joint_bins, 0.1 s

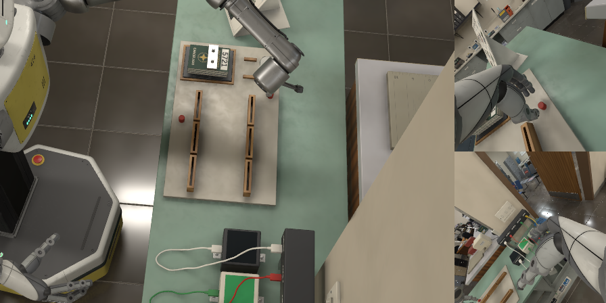R joints -8 59 65 125 -88 88 -92, 388 -430 373, 53 76 -37, 72 -64 -26, 104, tips 9 -10 133, 25 112 135, 7 113 135, -11 113 131. L joints 93 43 -110 58 -93 88 -54, 719 323 65, -1 0 -100, 7 -100 0, 38, tips 14 -23 134, 25 -78 136, 7 -78 136, -11 -44 71. Torso joints 704. Base. Camera 719 -833 1799, -4 46 -89, 97 22 7

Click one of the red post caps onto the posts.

128 128 128 128 128 128 128 255 128 128 128 128 128 128 128 128 128 128 128 128 127 125 128 121 129 130 129 96 128 128 128 128 128 128 128 128 128 128 128 128 128 128 128 128
